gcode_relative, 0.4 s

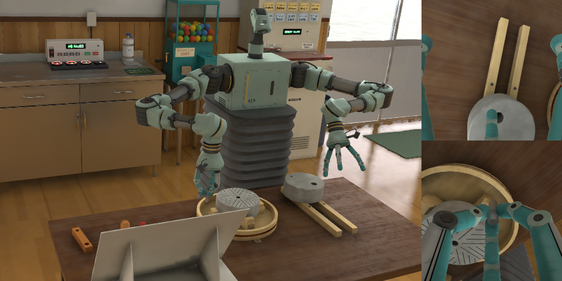R 467 -391 143, 5 -2 -100, -96 -26 -4, 9, tips 0 -11 146, 12 7 146, -11 6 146. L 514 148 180, 57 -8 -82, 57 -68 46, 142, tips 0 82 147, 71 -41 147, -71 -41 147. Base. Camera 1938 -1102 958, -84 40 -36, 41 91 7

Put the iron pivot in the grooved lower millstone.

T1 G91 G1 X-9.4 Y80.5 Z0.7 A0.0 B0.0 C0.0 S0.0
T2 G91 G1 X0.1 Y0.4 Z-0.1
